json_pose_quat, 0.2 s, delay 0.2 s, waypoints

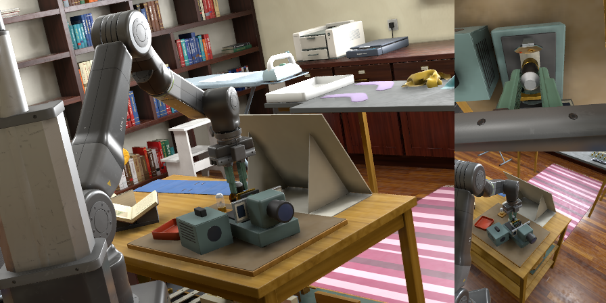R 568 -319 132, 0 0 -100, 46 -89 0, 22. Base. Camera -1244 -298 623, 98 -1 -21, -5 -98 -19
{"arm": {"position": [0.568, -0.319, 0.132], "rotation": [0.001, -0.972, -0.235, 0.001], "gripper": 0.022}, "base": [0.000, 0.000, 0.000]}

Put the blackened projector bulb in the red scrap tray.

{"arm": {"position": [0.571, -0.312, 0.166], "rotation": [0.001, -0.972, -0.235, -0.002], "gripper": 0.017}}
